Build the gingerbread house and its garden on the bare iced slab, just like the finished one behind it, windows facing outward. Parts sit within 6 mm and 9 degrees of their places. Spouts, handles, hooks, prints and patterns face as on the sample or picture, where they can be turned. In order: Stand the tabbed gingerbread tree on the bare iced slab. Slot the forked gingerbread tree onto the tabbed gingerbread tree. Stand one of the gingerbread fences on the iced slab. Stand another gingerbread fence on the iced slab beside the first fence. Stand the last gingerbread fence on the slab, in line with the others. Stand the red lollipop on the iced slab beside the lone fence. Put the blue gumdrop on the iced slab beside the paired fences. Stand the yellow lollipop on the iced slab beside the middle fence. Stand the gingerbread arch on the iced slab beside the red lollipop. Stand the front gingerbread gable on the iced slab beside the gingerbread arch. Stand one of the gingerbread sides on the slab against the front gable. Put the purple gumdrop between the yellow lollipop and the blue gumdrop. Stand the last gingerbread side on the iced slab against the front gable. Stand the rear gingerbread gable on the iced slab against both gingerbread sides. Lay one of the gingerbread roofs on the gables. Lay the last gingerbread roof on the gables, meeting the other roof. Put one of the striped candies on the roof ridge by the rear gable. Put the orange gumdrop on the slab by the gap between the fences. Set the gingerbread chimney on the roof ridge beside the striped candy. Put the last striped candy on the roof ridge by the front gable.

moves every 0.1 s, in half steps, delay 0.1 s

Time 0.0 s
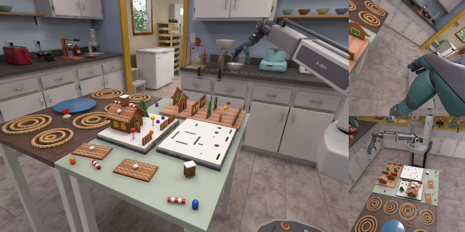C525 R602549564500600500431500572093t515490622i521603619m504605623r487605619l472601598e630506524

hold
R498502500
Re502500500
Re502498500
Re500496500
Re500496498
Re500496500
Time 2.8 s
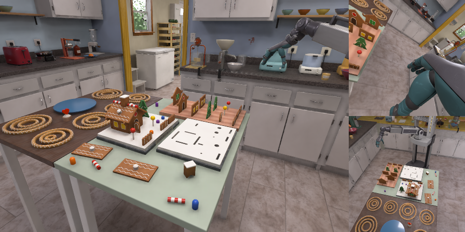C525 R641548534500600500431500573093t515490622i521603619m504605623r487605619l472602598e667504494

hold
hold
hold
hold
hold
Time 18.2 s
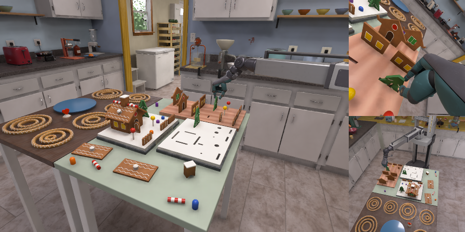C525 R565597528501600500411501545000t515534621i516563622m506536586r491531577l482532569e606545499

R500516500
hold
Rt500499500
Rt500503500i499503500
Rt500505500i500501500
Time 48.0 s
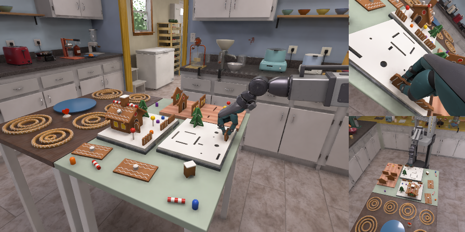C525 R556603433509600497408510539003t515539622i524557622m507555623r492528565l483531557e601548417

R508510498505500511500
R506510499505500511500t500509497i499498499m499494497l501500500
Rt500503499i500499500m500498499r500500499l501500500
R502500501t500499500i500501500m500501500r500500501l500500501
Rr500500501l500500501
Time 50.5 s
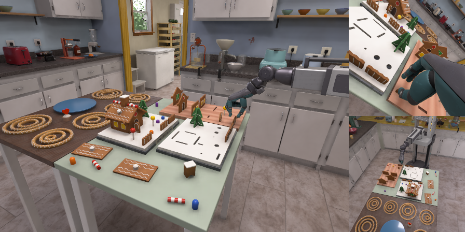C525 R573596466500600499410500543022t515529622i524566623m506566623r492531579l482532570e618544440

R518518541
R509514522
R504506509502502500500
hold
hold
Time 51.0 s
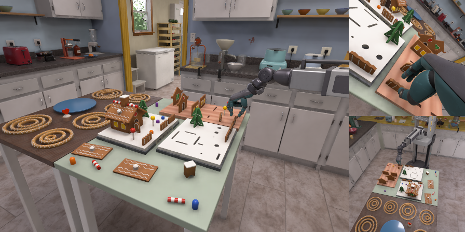C525 R577599474500600500411500545022t515529622i524566623m506566623r492531579l482532570e621547448

hold
R500520502t500503499i500497499m500498499
R500536502t500507498i500495499m500496499r500500497l500500499
R500538502500498498500t500502500i500499500m500498500r500500499l500500501
R500528502t500502500i500499500m500499500l500500501
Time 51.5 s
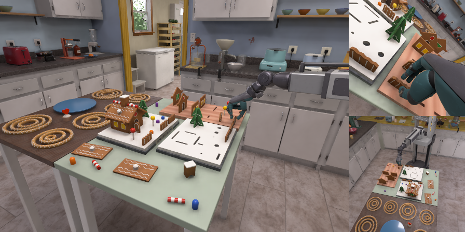C525 R577604474500600500411500545015t515533621i524562623m506564622r492531578l482532570e621550448

R500516500500500500500t501505498i499497499m500498499r500499497l501500498
Rt500499500i500501500m500500501r499500500l500500501
Rm500500501
Rt499498502i501502501m500500501r500500501
Rt500503501i500497500m500496500
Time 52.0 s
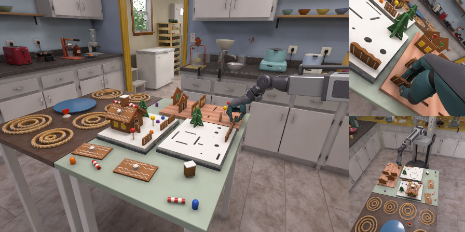C525 R577607474501600500410500545016t515532622i524563623m506563623r491531579l482532571e621553448

Rt500505500m500494499
Rt500506500i500496499m500494500r500500499
Rt500505500i500496499m500495500
Rt500504500
Rt500499499i500501500m500500499
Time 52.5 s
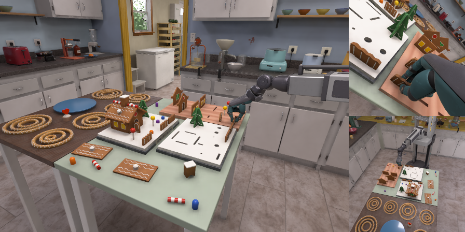C525 R577607474501600500410500545005t515538623i524558622m506557624r491531579l482532571e621553448

Rt500502499i500505501m500497499
Rt501507497i500503500m500495498r500500498l501500499
Rt501512496i499499500m499493498r500499496l501500497
Rt501513495i499496499m499492496l502499496
Rt501511496r500499496l502499496
Rr500499496l502500496
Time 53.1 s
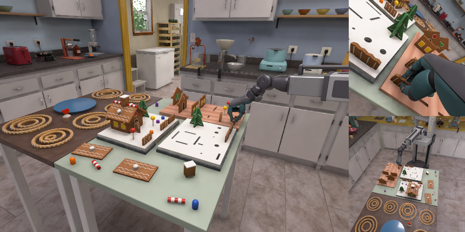C525 R577607474501600500410500544003t515540622i523559622m506557624r492530576l483531567e621553448

Ri500499500r500499496l501499496
Rr500499496l501499496
R500498502r500499496l501499496
R500490502r500499496
R500476502r500499496l500500498
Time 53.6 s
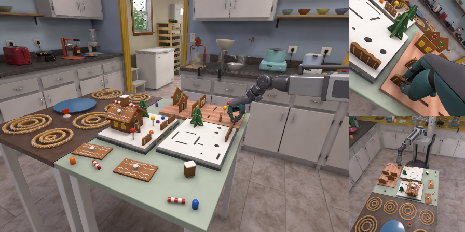C525 R577607474501600500410500544003t515540622i523559622m506557623r492529571l484530561e621553448

R500462502r500499496l500501498
R498450499
R490442484i499497499r500500496l500501499
R481440465500500498500
R470450441497500497500
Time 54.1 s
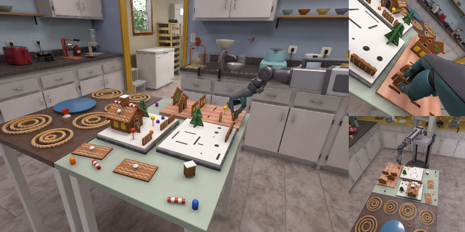C525 R576596473501600500410500545003t516540622i523560622m506556623r492528566l483531558e620544446

R461460421497500495500
R454476410497498495500
R451486405497498495500t499509496m500493497r500501498l501500500
R450496403495498495500
R453500404495498495500
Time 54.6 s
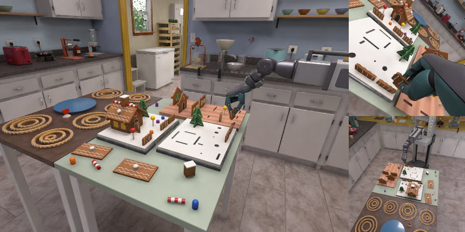C525 R566587451505600498410505544003t516540622i523560622m506556623r492528565l483531557e610536430

R450504403497500495500
R450510403497500495500
R450516403495498495500
R453518406495498495500
R454524408497498495500
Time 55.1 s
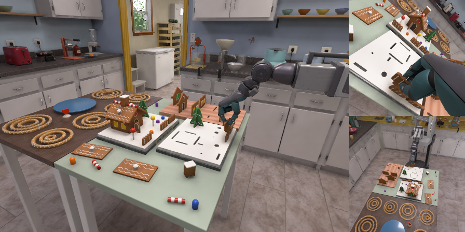C525 R553589425510599495410511543003t516540621i523560622m507556623r492529565l483531556e597536409

R454530410497500495500
R461534421495500497500
R469534439t498508497
R481532463498498499500
R490526484
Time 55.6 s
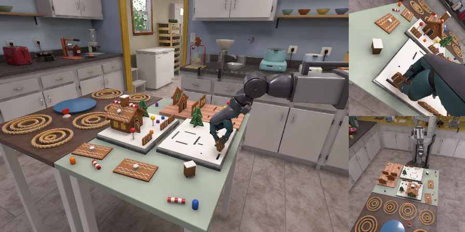C525 R542598401514599493411516542003t516540621i523560622m507556623r492529565l483531556e585543391

R497516497
hold
hold
hold
R499500506497486505500
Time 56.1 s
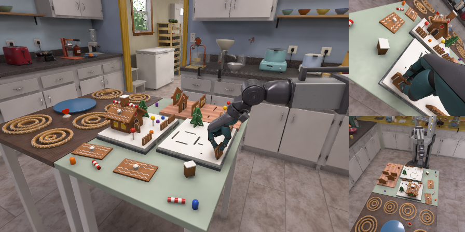C525 R541601400515599493411516542003t515540621i523560622m507556623r492529565l483531556e584545391

R498504511496474509500
R500504510498478509500
R499504504499488506500
R499504502499496502500
R499504504
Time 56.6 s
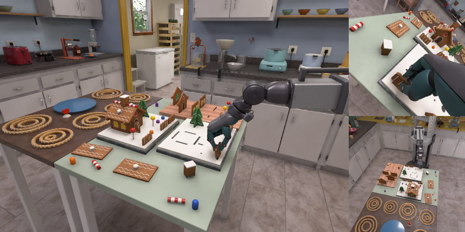C525 R540602401510599493405512528003t515540621i523560622m507556623r492529565l483531556e587546395

R499504504
R497504505
hold
R499502502500500502500
R502504501504500507500
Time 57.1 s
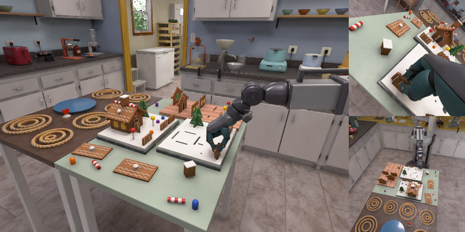C525 R540603401510599493405512528003t515540621i523560622m507556623r492529565l483531556e586547395

R506504499507500513500
R508502498505500511500
hold
hold
hold
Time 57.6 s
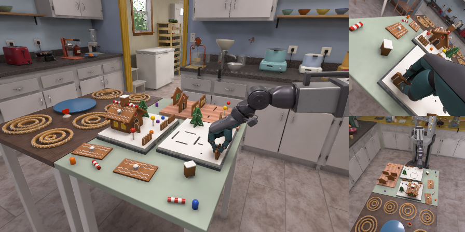C525 R541603401503600496404504528003t515540621i523560622m507556623r492529565l483531556e591549393

R502504501503500505500
R506506501504500509500
R508510498505500511500
R506510499505500511500t498506498m499495498
R504506499504500507500t499502500i500499500m500498500r500500499
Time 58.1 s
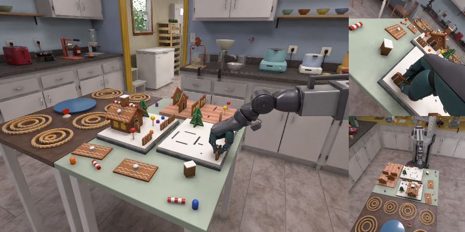C525 R541605401496600500404496528003t515540622i523560622m507556623r492529565l483531556e595553391

R502500501t500499500i500501500m500501500r500499500
Rr499500500
Rt500499500i500501500r500501500
Rt500499500i500501500m500501500r500501500
Rt500497500i500503500m500503500r500500499
Rt500491499i500507500m500509499r500500503l500500503
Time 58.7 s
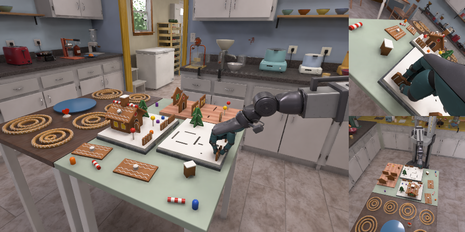C525 R542605401495600501404495528007t516538622i523561622m507558623r492529565l483531557e596553391

Rt499492500i501507501m500508500r500499505l499500505
Rr499502509l499501510
Rr499502507l499500506
R501496504t500498500i500501500m500501500r499502506l500501507
R502480510t500495500i500505500m499505500l500501505
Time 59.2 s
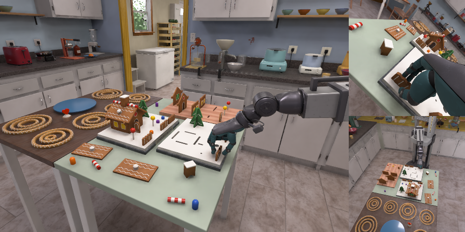C525 R542605401495600501404495528023t515530622i524569623m507566623r492530574l482531565e596553391

R505464519t500492500i500507500m499507500r500501503l500501502
R516462550500502498500i500505500l500501502
R528470582500504498500i500501500l500501502
R532476601500504498500i500499500
R533482605500504500500
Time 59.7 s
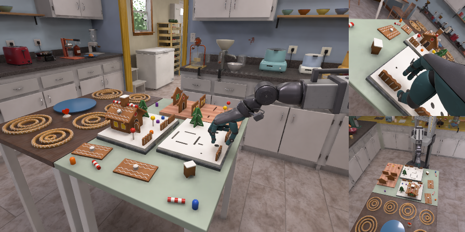C525 R545598410496600501404496529037t515522622i524575623m506573623r492532578l482532569e598547398

R533486605500506500500
R535488603500506498500
R535490605
R535492605501504498500
R533492603501506498500
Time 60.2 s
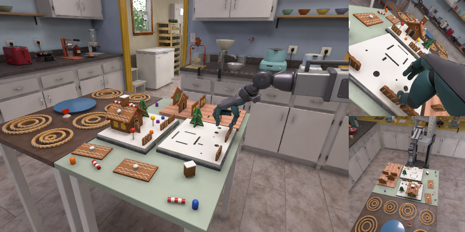C525 R554594438496600500406497533037t515521622i524574623m506573623r492532578l482533570e605543420

R533492603
R535494605500504500500
R535494605500506500500
R535496605501506498500
R533496605501504498500
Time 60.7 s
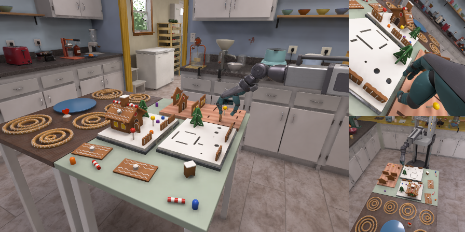C525 R562592465497600500407497537037t515521622i524574623m506573623r492532578l482533570e610542443

R533498605500504498500
R535498605500504498500
R535500605501506498500
R535500603
R534502601500504500500
